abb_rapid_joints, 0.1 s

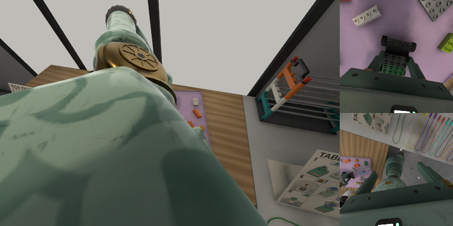R joints 128 34 -97 105 -98 116 -148, 390 -133 521, 0 0 -100, 0 -100 0, 110. L joints 63 92 -122 98 84 -32 97, 179 547 54, 1 0 -100, -96 29 0, 62. Torso joints 421. Base. Head 73 55. Camera 60 66 687, 17 55 -82, 96 -29 0
T_ROB_R: MoveAbsJ [127.8,33.9,-97.3,105.2,-98.1,116.0,-148.1], vmax, fine, tool0;
T_ROB_R: g_MoveTo 110.0;
T_ROB_L: MoveAbsJ [62.8,91.7,-122.4,98.4,83.7,-31.7,96.5], vmax, fine, tool0;
T_ROB_L: g_MoveTo 62.4;
Set_torso [420.5];
Set_base [0.0,0.0,0.0];
Set_head [73.2,55.1];

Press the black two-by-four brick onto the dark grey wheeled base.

T_ROB_R: MoveAbsJ [128.0,33.9,-97.3,105.1,-98.1,116.2,-148.2], vmax, fine, tool0;
T_ROB_L: MoveAbsJ [62.6,91.8,-122.3,98.4,83.7,-31.6,96.3], vmax, fine, tool0;
T_ROB_L: g_MoveTo 51.4;
Set_base [0.0,0.1,0.0];
